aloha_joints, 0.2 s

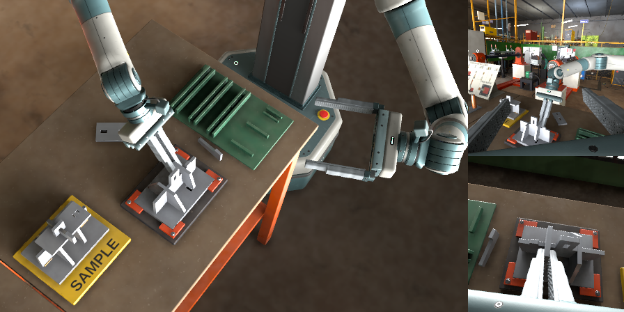R joints 90 16 -100 73 -67 52 -40, 708 82 85, 2 55 -83, 100 -3 1, 8. L joints 27 51 12 102 -58 75 -32, 584 355 346, 39 -92 -7, -90 -40 19, 128. Torso joints 704. Camera 1288 521 1477, -43 -21 -88, -56 83 8
[0.479, 0.884, 0.207, 1.778, -1.009, 1.307, -0.551, 1.00, 1.563, 0.273, -1.749, 1.277, -1.163, 0.905, -0.697, 0.06, 0.704]

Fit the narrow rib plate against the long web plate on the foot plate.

[0.479, 0.884, 0.207, 1.778, -1.009, 1.307, -0.551, 1.00, 1.553, 0.273, -1.749, 1.273, -1.165, 0.898, -0.704, 0.00, 0.704]
